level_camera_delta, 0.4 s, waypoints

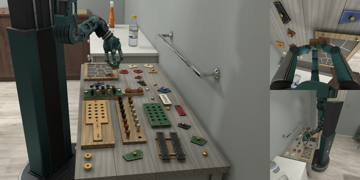R -87 487 1342, 15 97 19, -94 9 32, 8, tips 0 -12 152, 11 6 152, -10 6 152. Base. Camera 576, 2 43 90, 100 -5 0

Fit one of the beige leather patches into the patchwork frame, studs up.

R389511502482506517492t500503499i492496496m507497497 B500500500
